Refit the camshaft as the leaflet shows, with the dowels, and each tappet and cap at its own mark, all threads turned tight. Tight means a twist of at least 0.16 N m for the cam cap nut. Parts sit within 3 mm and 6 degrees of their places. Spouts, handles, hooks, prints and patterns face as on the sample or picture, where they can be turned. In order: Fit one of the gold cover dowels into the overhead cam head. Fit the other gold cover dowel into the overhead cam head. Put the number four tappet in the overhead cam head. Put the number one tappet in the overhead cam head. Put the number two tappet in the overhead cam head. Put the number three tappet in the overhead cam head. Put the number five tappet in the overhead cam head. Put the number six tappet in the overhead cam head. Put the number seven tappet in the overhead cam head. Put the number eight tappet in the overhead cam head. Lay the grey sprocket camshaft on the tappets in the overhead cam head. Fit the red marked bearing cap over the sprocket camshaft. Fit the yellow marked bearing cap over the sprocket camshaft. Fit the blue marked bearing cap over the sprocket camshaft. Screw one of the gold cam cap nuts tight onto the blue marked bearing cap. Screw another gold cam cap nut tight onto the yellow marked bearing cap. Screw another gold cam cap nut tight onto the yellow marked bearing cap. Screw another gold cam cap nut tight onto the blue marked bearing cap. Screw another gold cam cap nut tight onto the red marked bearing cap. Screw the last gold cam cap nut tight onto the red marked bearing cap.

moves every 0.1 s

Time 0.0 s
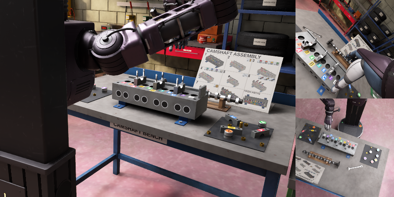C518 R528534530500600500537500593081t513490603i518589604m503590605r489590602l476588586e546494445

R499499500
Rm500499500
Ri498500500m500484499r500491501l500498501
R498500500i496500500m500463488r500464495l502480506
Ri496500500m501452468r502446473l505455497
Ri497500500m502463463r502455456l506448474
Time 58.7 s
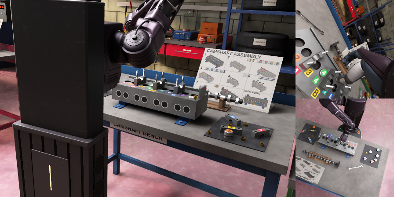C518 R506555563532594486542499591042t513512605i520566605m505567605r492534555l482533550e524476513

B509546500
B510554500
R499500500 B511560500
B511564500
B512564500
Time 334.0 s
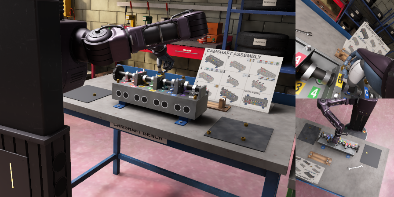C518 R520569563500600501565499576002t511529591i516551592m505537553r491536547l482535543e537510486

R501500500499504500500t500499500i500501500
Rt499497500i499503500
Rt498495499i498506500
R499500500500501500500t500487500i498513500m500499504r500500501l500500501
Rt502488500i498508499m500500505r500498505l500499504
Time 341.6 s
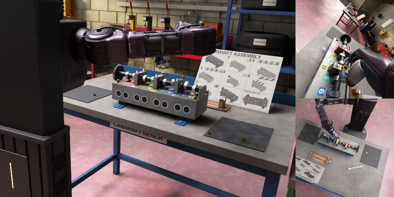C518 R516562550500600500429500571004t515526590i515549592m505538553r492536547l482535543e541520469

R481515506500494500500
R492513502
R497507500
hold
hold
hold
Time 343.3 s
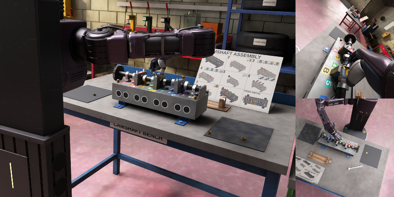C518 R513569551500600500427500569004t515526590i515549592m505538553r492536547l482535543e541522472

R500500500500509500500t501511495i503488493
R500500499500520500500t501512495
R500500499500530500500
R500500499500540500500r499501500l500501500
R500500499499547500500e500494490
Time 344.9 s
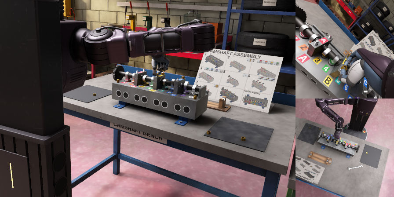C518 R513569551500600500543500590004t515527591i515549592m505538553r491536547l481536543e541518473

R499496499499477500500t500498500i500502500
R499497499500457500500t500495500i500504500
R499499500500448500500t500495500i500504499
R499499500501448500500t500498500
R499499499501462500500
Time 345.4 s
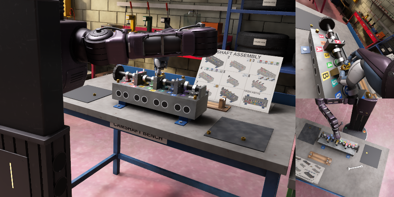C518 R513568551500600499489501599011t514522591i515554592m505538553r491536547l481536543e542521466

R501499495501480500500
R507500493i499502500m500499503r500498502l501498502
R514500494e500500490
R510501505l500499502
R499500520i500497499r500500501
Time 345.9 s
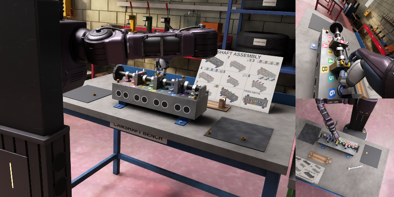C518 R517568550500600500464500593011t514523591i514557592m505537556r491534549l482534545e542521464

R488500519m500500502r500500502l500500501
R483500506t500501500i500499500m500500504l501499502
R481500495m500500505l501499503
R479499495r500500502l501499502
R483500488t507502500
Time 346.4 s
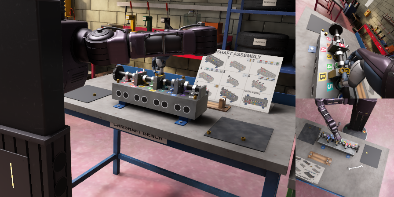C518 R512568553500600500464500593012t506521591i514555592m505536561r491534551l482533547e541519469

R493501479t511503499r500500502l500500501
R506500483t508504498
R515500495t501501499r500500502l500500501
R518500503t498500500m500500501l500500501
R520501504
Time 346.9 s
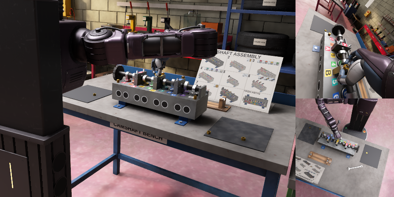C518 R513568549500600500464500593011t516524590i514558593m505537561r491534554l482533549e542521464

R514501509i500496498r500500501
R500500520l501500501e499492520
R487499519
R482499506
R481500495i500500501
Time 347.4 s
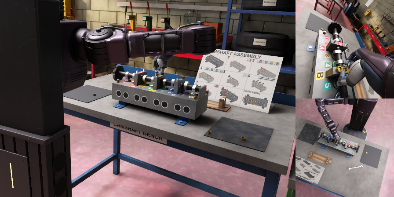C518 R514569555500600500464500593010t512523591i515555591m505536562r491534555l482533550e541519470

R479499494
R483500488t507501500
R492500478t511502500
R504500482t511503498
R514500495t503501499
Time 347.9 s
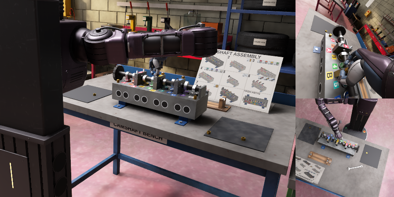C518 R510568548500600500464500593010t516524591i515555592m505536562r491534555l482533550e542521464

R519501504t499500500
R521501504
R518501511
R502502520t499500500i500496498
R487500519
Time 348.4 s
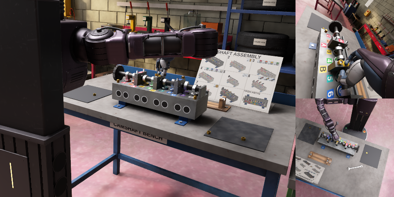C518 R517569552499600500464500593010t515524591i515555592m505537562r491534555l482533550e542521467

R481499506
R481499496e500496498
R479499495
R484499488t507502500
R492500478t511503499
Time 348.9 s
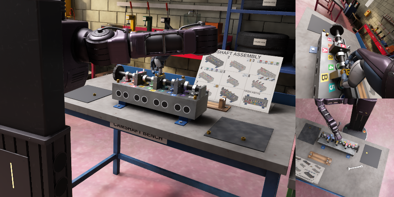C518 R510569552500600500464500593013t510520592i515555591m505537562r491534555l482533550e541519469

R505500482t508505497
R514500495t501501499
R519500503t498500500
R521500505
R518501512i499499500
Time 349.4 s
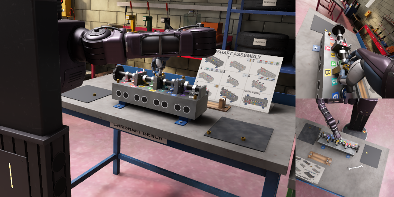C518 R513568548500600500463500593011t516524590i516559593m505537562r491534555l482533550e541521464

R504502521i499495499
R489500518
R482499506i500499500
R480499496i500501500
R479499495i500501500e499495502
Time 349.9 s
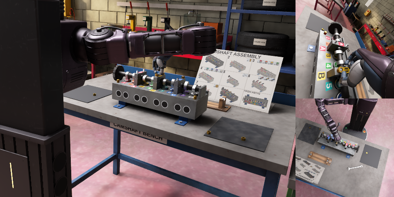C518 R513569554500600500464500593010t509523590i514555592m505537562r491534555l482533550e541520469

R483500488t507501500
R491500477t511501500
R501501480t514502499
R512500494t505501499
R518501506t499500500
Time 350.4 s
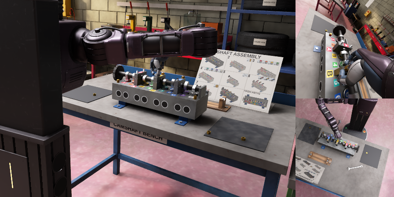C518 R511569548500600500464500593010t516524590i514556592m505537562r491534555l482533550e541521464

R519501510
R516501507i500497499
Ri500497499
Ri500499500
hold
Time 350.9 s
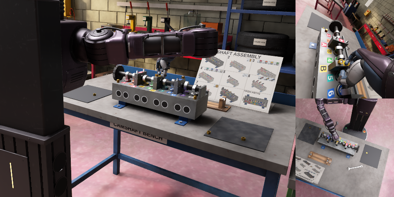C518 R518569550500600500464500593010t515523591i515555591m505537562r491534555l482533550e542521465

hold
hold
R495500510
R490499517
R486499511
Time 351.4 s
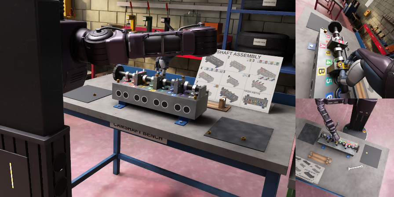C518 R516569554500600500464500593010t515524591i515555592m505537562r491534555l482533550e541520469

R484500499
R481500494
R479500494t504501500
R485499485t508501500
R495500477t512503499
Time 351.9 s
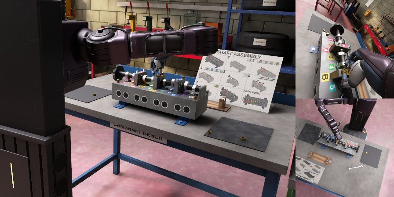C518 R511569553500600500464500593013t506521592i515555592m505537562r491534555l482533550e541520468

R507499485t508504498
R516500498t501501499
R520501504t499500500
R520501505t498499500
R511501513e499494511
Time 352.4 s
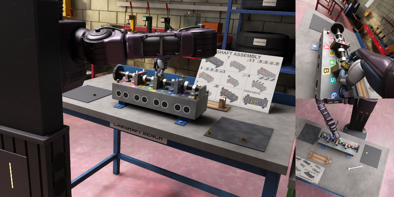C518 R516569549500600500464500593011t515524590i514558593m505537562r491534555l482533550e542522464

R496500521i500496498
R485499516i500499499
R482500502
R481500495
R479500494
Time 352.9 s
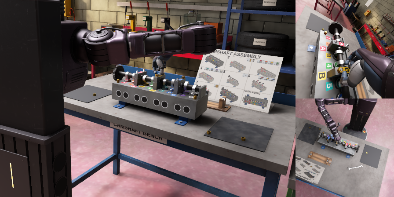C518 R513569554500600500464500593010t508523590i515555591m505537562r491534555l482533550e541519469

R485500485t508500501
R494501476
R503501482t516501500
R513499497t505501499
R519500504t500500499
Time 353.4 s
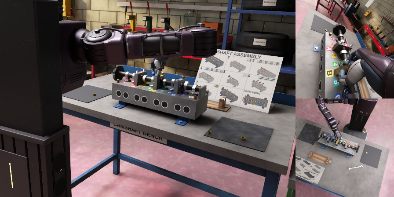C518 R511569548500600500464500593010t517523591i515555591m505537562r491534555l482533550e541521464

R520501505t497500500i500499500
R512502513
R497501521i500496499
R485499515i500499500
R482499502
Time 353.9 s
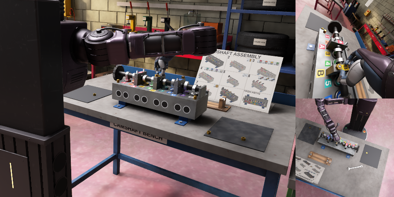C518 R515570555500600499464500593010t514523591i515555591m505537562r491534555l482533550e541520470

R481499495
R479499494t504501500e500496500
R485500485t509501500e501500488
R494500476e501504476
R505500484t513503498
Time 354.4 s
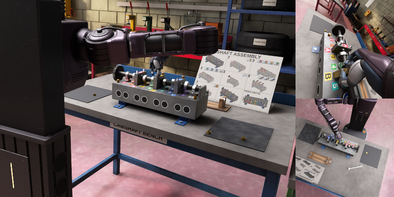C518 R510569549500600500464500593010t514523591i515555592m505537562r491534555l482533550e542520466

R515500498t502501499
R520501504t499500500
R520501505t497500501
R510501512
R496500521i500496499
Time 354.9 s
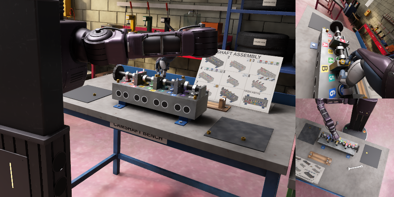C518 R517570550500600500464500593010t515524591i514556592m505537562r491534555l482533550e541520465

R485499515i500499500
R482500502
R482499493
R482499491
R489500490t508501500
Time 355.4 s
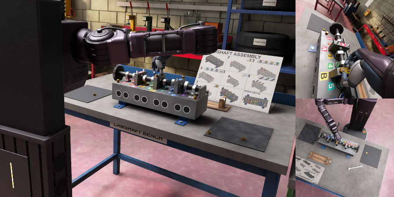C518 R512570552500600500464500593012t508522592i515555592m505537562r491534555l482533550e541519469

R499500492t509503498
R508500496t504502498
R509500500t500500499
Rt498500500
hold
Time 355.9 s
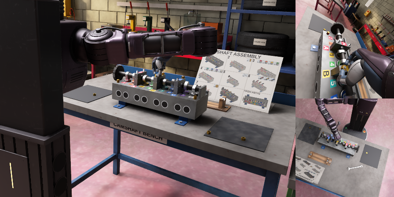C518 R513570551500600500464500593009t516524590i515555592m505537562r491534555l482533550e541520467

hold
hold
hold
R500500500500512500500
R500500500500522500500
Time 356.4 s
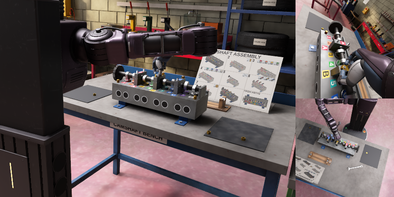C518 R513570551500600500468500595009t515524590i515555592m505537562r491534555l482533550e541520466

R499500500501519500500
R498500500501509500500
hold
hold
R499499500
Rt500505500i501495500
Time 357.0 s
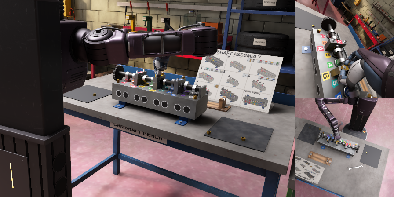C518 R513570551500600500486499599009t515524590i515555592m505537562r491534555l482533550e541520466

hold
Ri501495500
Rt500497500i501495500
Rt501509495i502489494m500500499r500500499l500500499
Rt502520487i504480484m500500497r500500498l500500498
Rt504528479i506475476
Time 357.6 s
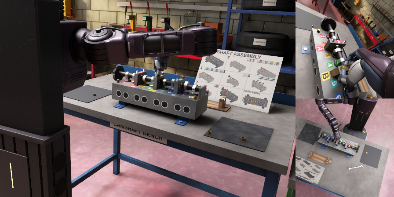C518 R513570551500600500485500599003t514527590i516549592m505537561r491534554l482533549e541520466

Rm500500497r500500498l501500498
R499500500500503500500t505529477i506473475m500500497r500500498l501501498
R499500500500510500500i507473475r500500498
R499500500500518499500m500500497r500500498l500500498e499496504
R500500500500524500500
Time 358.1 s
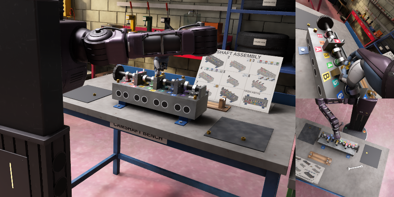C518 R513570551500600500494500600002t514529590i515551592m505537557r492534552l483533547e541519466

R500500500500527500500t506527478i507472474m500500498r500500498l500500498
R500501500500529500500m500500498r500500498
R500500501500529500500
R500500500500529500500m500501498r500501498l500501499e496492521
R500501500500529500500e496487521
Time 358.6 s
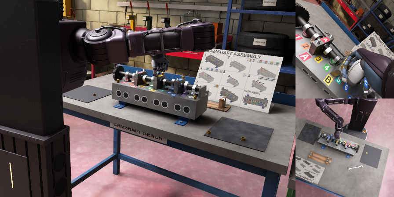C518 R513570550500600500540500592002t514529590i515551592m505537554r492534549l482533544e541517473

R500501500499529500500e493481525
R500501500499528500500e490478527
R500501500499529500500e486471529
R499501500500529500500r500501499l500501499e482466529
R500501500500529500500e477462529
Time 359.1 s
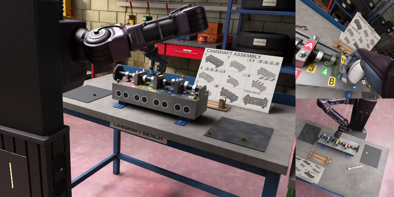C518 R513570550500600500581500558002t514529590i515551592m505538553r492535548l482534543e535505487

R500500500500529500500e474464528
R500500499500529500500e474470527
R500500499500529500500e474475526
R500500499500529500500e474479524
R500500499500529500500e475484522
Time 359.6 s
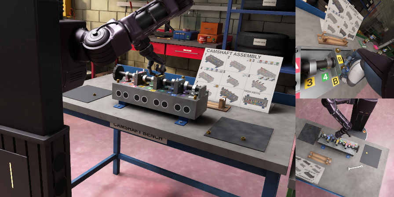C518 R513570550500600500598499518002t514529590i515551592m505538553r492536547l482535543e522490500

R500500499500529501500e477488520
R500500499499529501500e479490519
R500500499499529500500e479492518
R499500499500523500500
R500500499500512500500e492498506
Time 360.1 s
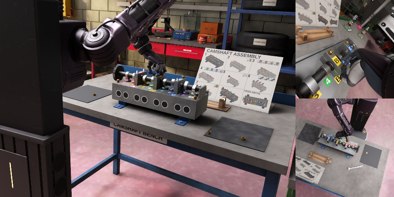C518 R512570551501600500594499467002t513529590i515551592m505538553r492536547l482535543e512486509

R500500498500504501500
hold
hold
hold
R499499499500500500500
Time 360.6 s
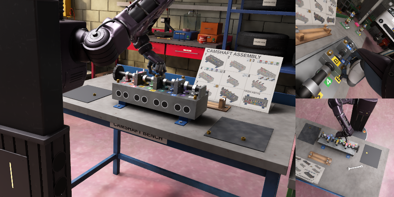C518 R512570551500600500593500463002t513529590i515551592m505538553r492536547l482535543e511485510

hold
hold
hold
Rt507527477
R499499499500500500500
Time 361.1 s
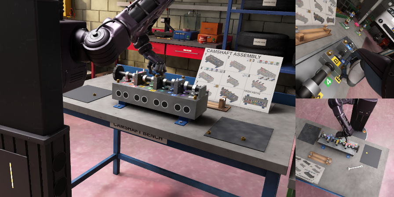C518 R512570551501600500593499463002t513529590i515551592m505538553r492536547l482535543e511485510

hold
hold
hold
Rt505520487i504479485
Rt501505498i501494498
